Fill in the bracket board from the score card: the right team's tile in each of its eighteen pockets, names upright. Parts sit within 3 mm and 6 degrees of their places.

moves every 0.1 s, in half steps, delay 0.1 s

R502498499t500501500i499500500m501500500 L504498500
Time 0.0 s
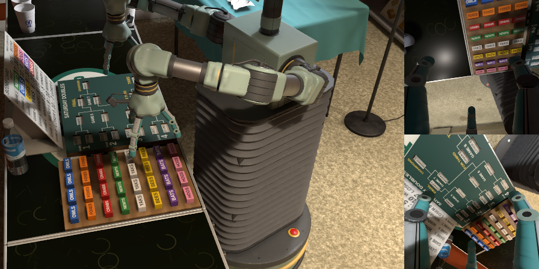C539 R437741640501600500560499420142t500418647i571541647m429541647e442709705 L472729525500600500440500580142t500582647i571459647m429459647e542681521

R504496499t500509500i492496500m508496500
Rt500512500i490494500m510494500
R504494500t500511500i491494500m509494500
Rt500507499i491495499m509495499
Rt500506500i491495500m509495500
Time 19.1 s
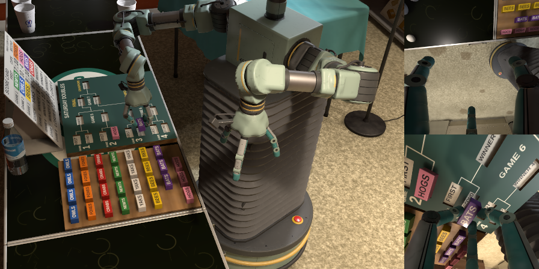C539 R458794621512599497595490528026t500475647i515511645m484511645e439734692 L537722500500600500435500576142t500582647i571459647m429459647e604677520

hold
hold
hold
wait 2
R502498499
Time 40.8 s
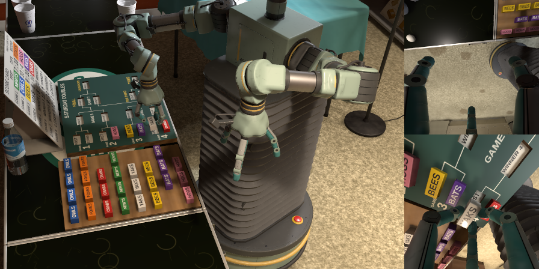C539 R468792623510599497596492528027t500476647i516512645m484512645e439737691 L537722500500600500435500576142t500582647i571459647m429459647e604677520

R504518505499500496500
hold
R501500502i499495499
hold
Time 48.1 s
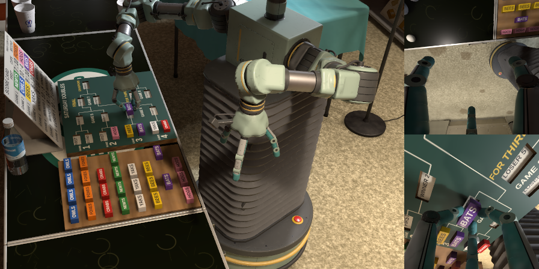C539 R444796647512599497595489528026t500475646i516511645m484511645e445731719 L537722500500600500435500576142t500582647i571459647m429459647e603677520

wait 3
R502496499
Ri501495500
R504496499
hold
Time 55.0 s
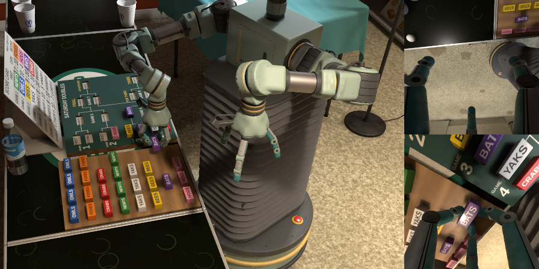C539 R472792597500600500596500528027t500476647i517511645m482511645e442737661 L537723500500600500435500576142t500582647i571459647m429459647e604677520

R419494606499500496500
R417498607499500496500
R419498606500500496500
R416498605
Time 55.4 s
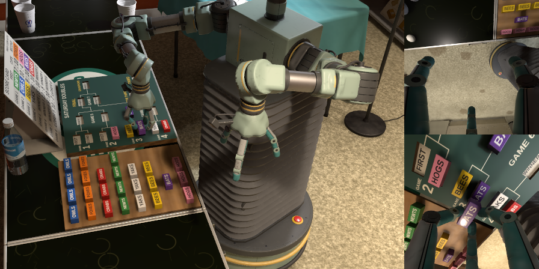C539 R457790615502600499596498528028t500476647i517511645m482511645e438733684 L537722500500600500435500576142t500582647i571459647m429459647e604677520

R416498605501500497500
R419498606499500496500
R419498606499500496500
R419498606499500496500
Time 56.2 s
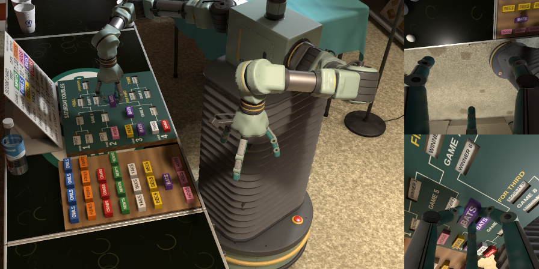C539 R426790653507600498596494528028t500476647i517511645m482511645e445726721 L537722500500600500435500576142t500582647i571459647m429459647e603677520

R418498604
R419498606499500496500
R420496604
R421498601499500498500
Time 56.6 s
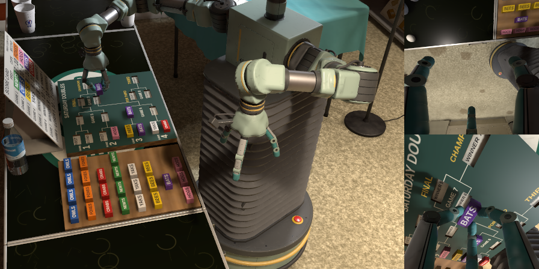C539 R411790672510599497596491528028t500476647i517511645m482511645e449724729 L537722500500600500435500576142t500582647i571459647m429459647e603677520

R430506591
R443516575499500498500
R465526548
R481530524
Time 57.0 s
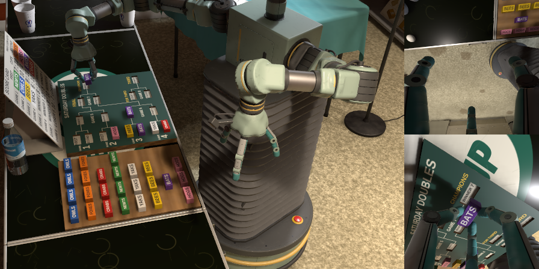C539 R397792689512599496596490528028t500476647i517511645m482511645e449723730 L537722500500600500435500576142t500582647i571459647m429459647e603677520

R497520508502498499500
hold
hold
R502496499
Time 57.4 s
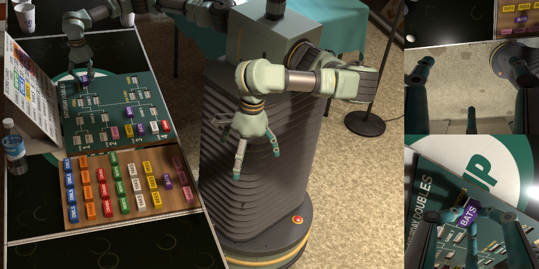C539 R395796692513599497595489528028t500476647i517511645m482511645e448725728 L537722500500600500435500576142t500582647i571459647m429459647e603677520

hold
R502498499
R504502499497502503500
R505506496496504506500
R504506499
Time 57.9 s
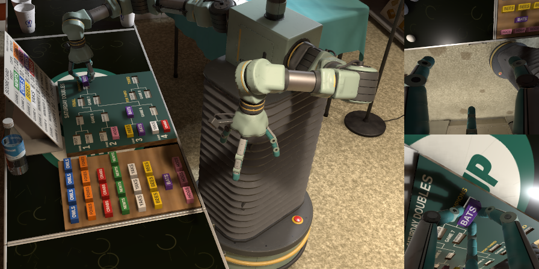C539 R395796692512599496595489528028t500476647i517511645m482511645e449725728 L537722500500600500435500576142t500582647i571459647m429459647e603677520

R502504499
R499502503
R497500503
R499502503502500506500
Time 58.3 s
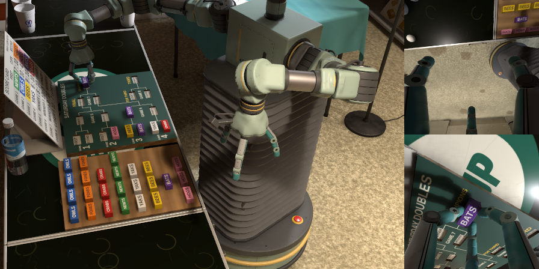C539 R395798692510599495596492527028t500476647i517511645m482511645e449726729 L537722500500600500435500576142t500582647i571459647m429459647e603677520

R503506503503500514500t500507498i501497500m500496500
R507510502504500522500t500502499i501498500m500499500
R509510501505500524500t500499500i501499500m500501500
R508506499503500518500t500497500i503500500m499500500
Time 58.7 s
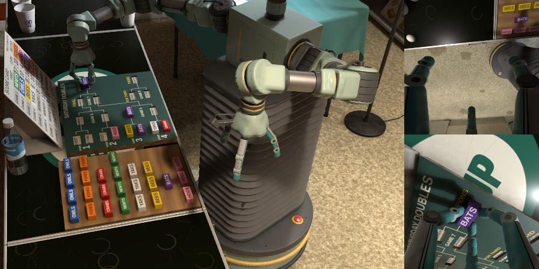C539 R395799692503600496596498527028t500476647i516512645m481512645e451726732 L537722500500600500435500576142t500582647i571459647m429459647e603677520

Rt500497500i504501500m497501500
Rt500496500i505502500m496501500
R502498499500500500500i506502501m494502501
Rt500498500i506502502m495502501
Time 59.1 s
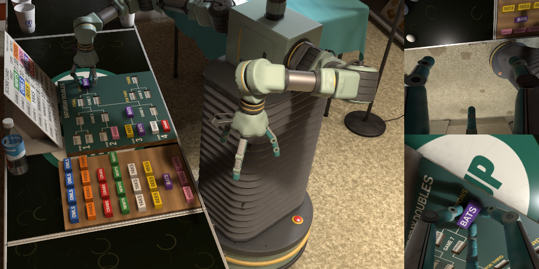C539 R395800692496600498596505527035t500472647i520513645m479513645e453725735 L537722500500600500435500576142t500582647i571459647m429459647e603677520

R502494499m495502501
R503482501i504501501m494502501
R503468501i504502501m497501501
R503454501i502501501m500500501
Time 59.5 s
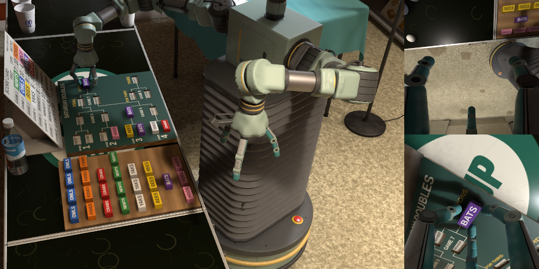C539 R395799692496600498596505527044t500470647i525515646m474515646e453725735 L537722500500600500435500576142t500582647i571459647m429459647e603677520

R502448499i501500500m501500500
R502454499
R502464499
hold
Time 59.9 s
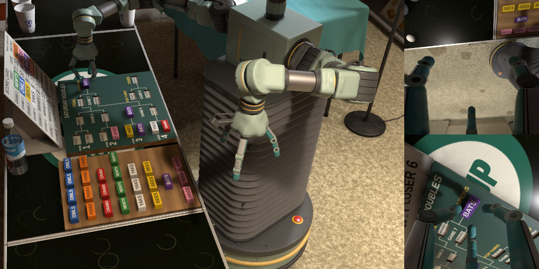C539 R395791692496600498596505527045t500470647i527515647m473515647e453723736 L537722500500600500435500576142t500582647i571459647m429459647e603677520

R503490501
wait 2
R502496499
hold
R503496497
hold
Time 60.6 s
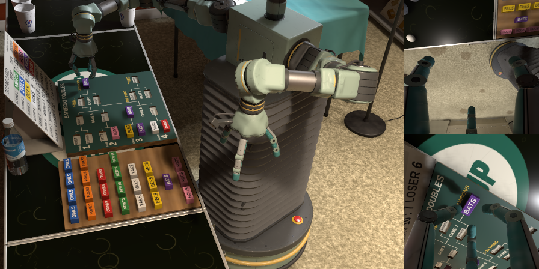C539 R395789692496600498596505527045t500470647i527515646m474515647e453722737 L537722500500600500435500576142t500582647i571459647m429459647e603677520

hold
hold
hold
B504506500
B511515500
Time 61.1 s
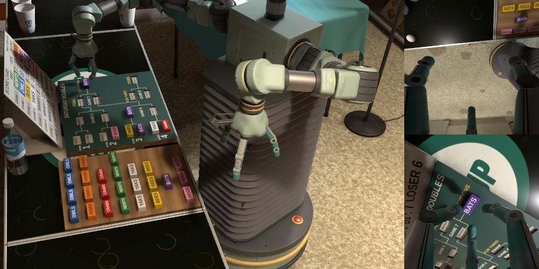C539 R395789692496600498596505527045t500470647i527515646m474515647e453722737 L537722500500600500435500576142t500582647i571459647m429459647e603677520

R502494495 B519526500
B525535500
B531544500
B535549500
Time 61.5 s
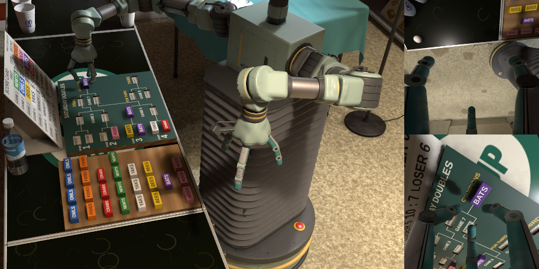C539 R396789680496600497596505527045t500470647i527515646m474515647e454722724 L538722489500600500435500576142t500582647i571459647m429459647e604677508

B537552500
B537552500
B536550500
B533546500
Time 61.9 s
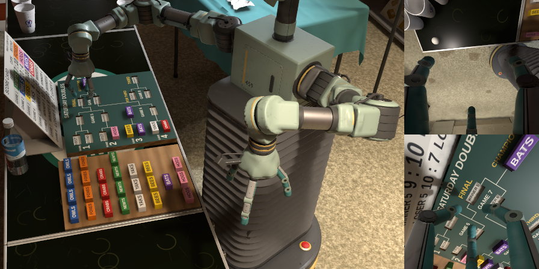C539 R399789650496600498596505527045t500470647i527515646m474515647e457722692 L541723458500600500435500576142t500582647i571459647m429459647e607677475

B528540500
B522531500
B515520500
B507510500
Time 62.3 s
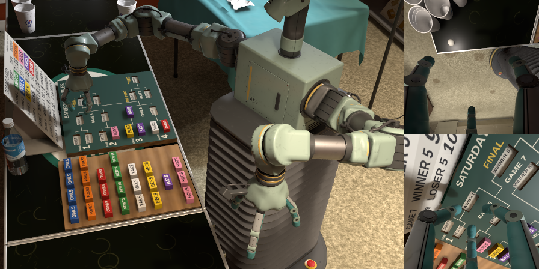C539 R401789632496600498596505527045t500470647i527515646m474515647e459722678 L542723440500600501435500576142t500582647i571459647m429459647e609677461

hold
hold
hold
hold
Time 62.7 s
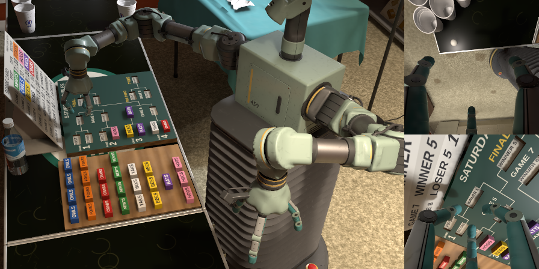C539 R401789630496600498596505527045t500470647i527515646m474515647e459722675 L543722439500600500435500576142t500582647i571459647m429459647e609677458

hold
hold
hold
hold
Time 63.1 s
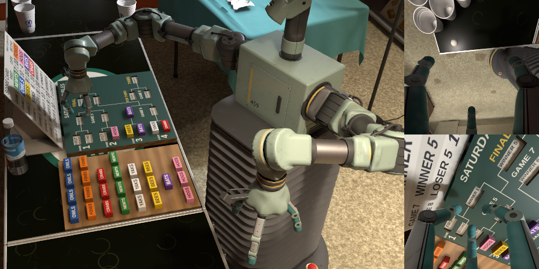C539 R401789629496600498596504527045t500470647i527515646m474515647e459722674 L542723438500600500435500576142t500582647i571459647m429459647e609677458

hold
hold
hold
R509494477
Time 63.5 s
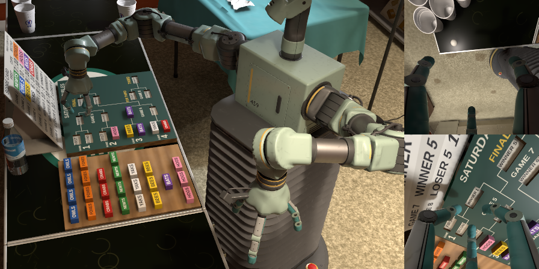C539 R401789630496600498596505527045t500470647i527515646m474515647e459722674 L542722438500600500435500576142t500582647i571459647m429459647e609677458

R514492452
R524492416
R530496394
R535496378502500499500
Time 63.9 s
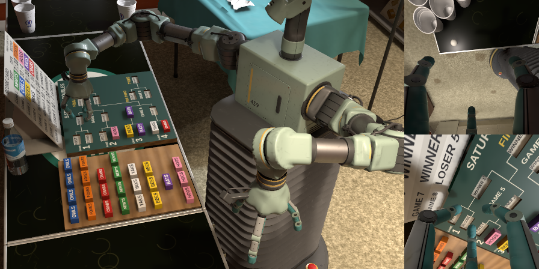C539 R404788620496600498596505527045t500470647i527515646m474515647e457723671 L542722438500600500435500576142t500582647i571459647m429459647e609677458

R535496373501500497500
R536496371
R534496371
R536496371
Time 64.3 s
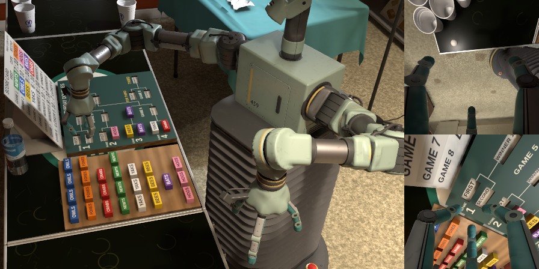C539 R410788596497600499596503527045t500470647i527515646m474515647e451726659 L542722438500600500435500576142t500582647i571459647m429459647e609677458

R536496371
R536496371499500498500
R536498371
R534498371501500497500
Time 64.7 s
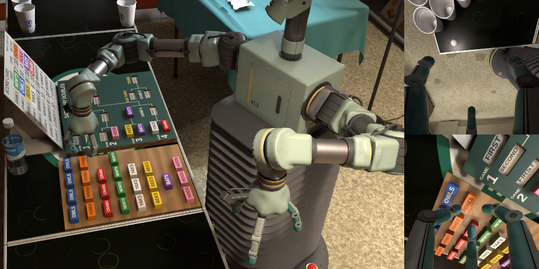C539 R416788573498600499596502527045t500470647i527515646m474515647e445728641 L542722438500600500435500576142t500582647i571459647m429459647e609677458

R534498371
R534496371
R535496373
R535496373500500500500
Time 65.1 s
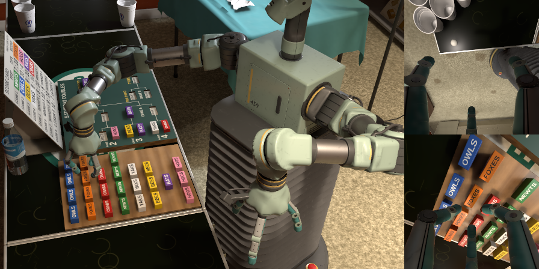C539 R422788549499600499596501527045t500470647i527515646m474515647e443729620 L542723438500600500435500576142t500582647i571459647m429459647e609677458

R534498376
R531508390
R525520409500500500500
R517530444
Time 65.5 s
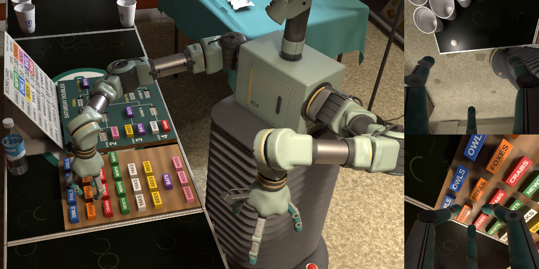C539 R428789527500600500596500527045t500470647i527515646m474515647e447729597 L543723438500600500435500576142t500582647i571459647m429459647e609677458

R509532473
R502522495
hold
hold
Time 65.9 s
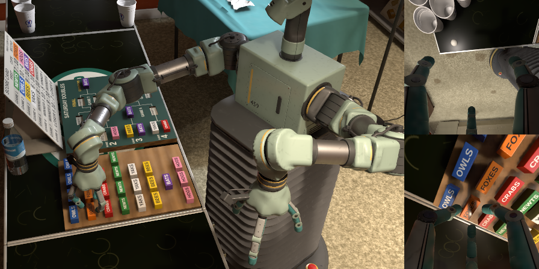C539 R429795521500600500596500527045t500470647i527515646m474515647e450732589 L543723438500600500435500576142t500582647i571459647m429459647e609677458

hold
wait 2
R500498506
hold
hold
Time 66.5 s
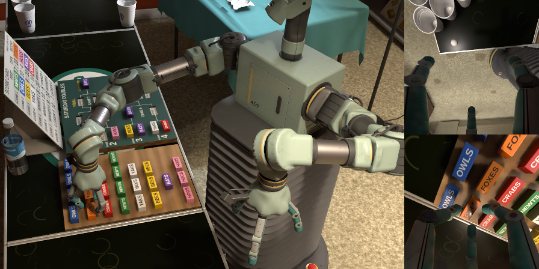C539 R429795521499600500596500527045t500470647i527515646m474515647e450732589 L543723438500600500435500576142t500582647i571459647m429459647e609677458

hold
R503516501
R504530500500498500500t500505500i497498500m503498500
R507536502t500506500i496498500m504497500
R503524501t500506500i496498500
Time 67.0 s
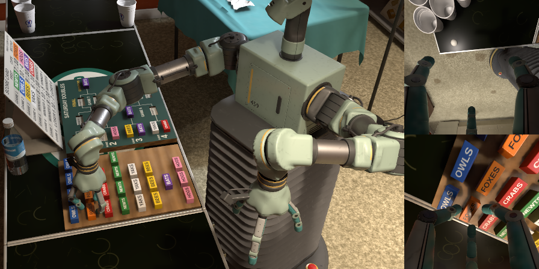C539 R430797521500600500596500527043t500471647i526515646m474515647e451734589 L543723438500600500435500576142t500582647i571459647m429459647e609677458

R501512502t500505500i496498500m504498500
Rt500501500i496498500m501499500
Rt500502499i499499500
Rt500505498i496497498m505497498
